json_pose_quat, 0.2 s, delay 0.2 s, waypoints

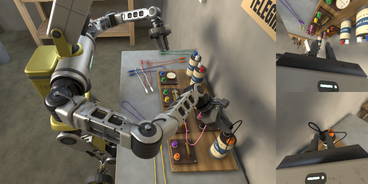R 657 -237 215, 70 -41 -58, -50 -86 0, 24. L 464 246 258, 25 -70 -67, 94 33 1, 24. Base. Camera 291 -582 845, 1 66 -75, 100 -4 -2
{"right": {"position": [0.657, -0.237, 0.215], "rotation": [0.120, 0.859, -0.231, 0.441], "gripper": 0.024}, "left": {"position": [0.464, 0.246, 0.258], "rotation": [0.333, 0.528, 0.746, -0.232], "gripper": 0.024}, "base": [0.000, 0.000, 0.000]}

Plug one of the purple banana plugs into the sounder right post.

{"right": {"position": [0.645, -0.230, 0.231], "rotation": [0.120, 0.860, -0.231, 0.439]}, "left": {"rotation": [0.332, 0.530, 0.745, -0.231]}}
